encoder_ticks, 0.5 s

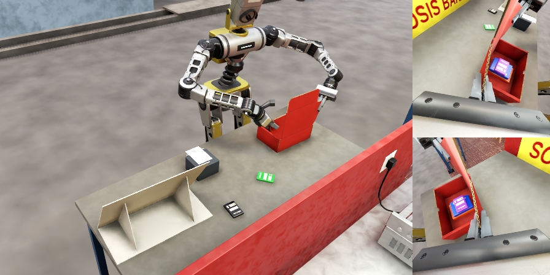R joints 69 52 -82 95 110 -42 -46, 505 -110 171, 23 73 -65, 95 -30 0, 2. L joints 58 60 -67 92 116 -52 -59, 504 198 172, 24 -73 -64, -95 -31 0, 2. Torso joints 462. Base. Camera 1462 -1205 1117, -66 47 -59, 56 83 3
2833,2637,1114,3133,3298,1574,1525,2,2708,2733,1286,3090,3366,1457,1372,2,462,0,0,2048

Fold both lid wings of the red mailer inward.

2845,2661,1085,3193,3222,1630,1640,0,2698,2765,1273,3155,3321,1525,1459,0,462,0,0,2048
